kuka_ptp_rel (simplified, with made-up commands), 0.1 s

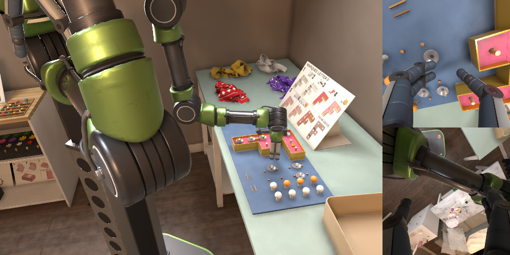R joints 29 79 128 20 115 -14, 234 -343 1600, 0 0 -100, 100 0 0, 126, tips 0 -75 146, 12 74 147, -12 74 147. L joints 21 -1 87 -39 -80 -96, 414 420 872, 1 -1 -100, -18 98 -1, 37, tips 0 28 146, 12 -27 147, -12 -27 147. Torso joints 791. Base. Camera 624 -626 1736, -42 71 -56, 89 45 -9

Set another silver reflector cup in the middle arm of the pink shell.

L: PTP_REL {A1 -0.64, A2 0.19, A3 -1.26, A4 0.04, A5 -0.33, A6 2.06}
L: GRIP(37.7)
